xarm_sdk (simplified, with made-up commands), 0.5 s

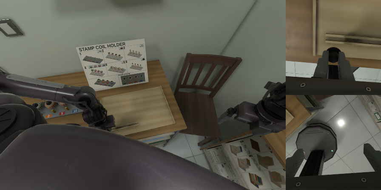R 372 -242 293, 0 0 -100, 0 -100 0, 110. L 219 272 81, 0 0 -100, 58 -82 0, 16. Base. Head 22 58. Camera 119 26 727, 49 20 -85, 38 -93 0
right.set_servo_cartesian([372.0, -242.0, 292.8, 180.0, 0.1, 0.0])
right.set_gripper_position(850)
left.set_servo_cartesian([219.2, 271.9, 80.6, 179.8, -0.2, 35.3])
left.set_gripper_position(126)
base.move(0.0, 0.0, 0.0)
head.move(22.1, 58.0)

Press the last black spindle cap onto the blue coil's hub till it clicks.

right.set_servo_cartesian([371.7, -241.5, 293.1, 180.0, 0.1, -0.1])
left.set_servo_cartesian([250.8, 370.7, 109.9, 179.9, -0.1, 35.3])
left.set_gripper_position(0)
